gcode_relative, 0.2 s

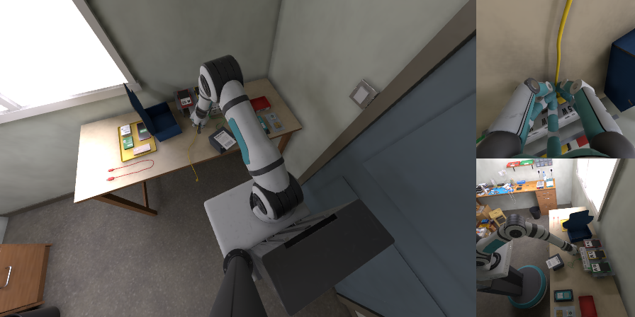R 740 86 874, 45 16 -88, 87 13 48, 13, tips 0 -13 146, 12 -3 146, 13 8 145, -13 8 145, -6 -3 143. Base. Camera 0 159 1692, 42 -21 -89, -44 -90 0

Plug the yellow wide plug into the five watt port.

G91 G1 X-2.0 Y0.7 Z0.2 A0.0 B0.0 C0.0 S0.1
